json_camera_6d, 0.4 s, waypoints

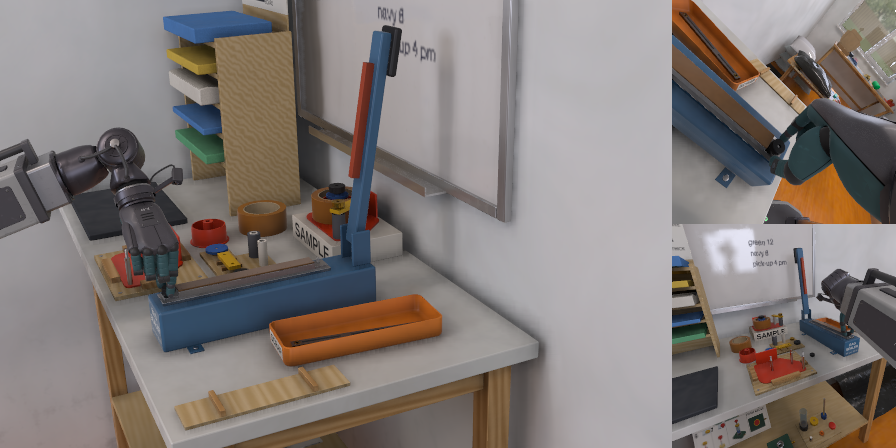R -276 99 1380, 3 94 35, 50 29 -81, 10, tips 15 26 122, 15 67 122, 6 37 87, -9 31 78, -18 32 70. Base. Camera 1444, -4 -94 -35
{"arm": {"position": [-0.276, 0.099, 1.380], "rotation": [0.863, -0.203, 0.462, 0.504, 0.287, -0.815], "gripper": 0.010, "thumb": [0.015, 0.026, 0.122], "index": [0.015, 0.067, 0.122], "middle": [0.006, 0.037, 0.087], "ring": [-0.009, 0.031, 0.078], "little": [-0.018, 0.032, 0.070]}, "base": [0.000, 0.000, 0.000]}

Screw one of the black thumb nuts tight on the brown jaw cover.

{"arm": {"position": [-0.273, 0.099, 1.382], "rotation": [0.785, -0.242, 0.571, 0.619, 0.255, -0.743], "gripper": 0.011, "thumb": [0.015, 0.026, 0.122], "index": [0.015, 0.069, 0.123], "middle": [0.006, 0.037, 0.087], "ring": [-0.009, 0.031, 0.077], "little": [-0.017, 0.032, 0.069]}, "base": [0.000, 0.000, 0.000]}
